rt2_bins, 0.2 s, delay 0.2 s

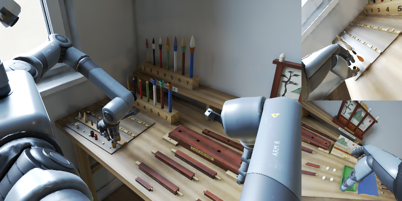R 539 -279 263, 0 0 -100, 100 0 0, 96, tips 17 -13 122, 29 106 123, 6 107 125, -18 107 121. L 364 288 52, 1 -2 -100, 10 -99 3, 23, tips 17 -27 123, 25 -66 125, 6 -66 124, -13 -40 67. Base. Camera 113 -542 711, 41 77 -49, 87 -49 -5

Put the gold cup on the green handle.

0 128 128 128 128 128 128 0 128 128 128 128 128 128 128 128 128 128 128 128 128 128 126 128 128 128 220 128 126 128 128 130 128 128 130 128 128 128 128 128 128 128
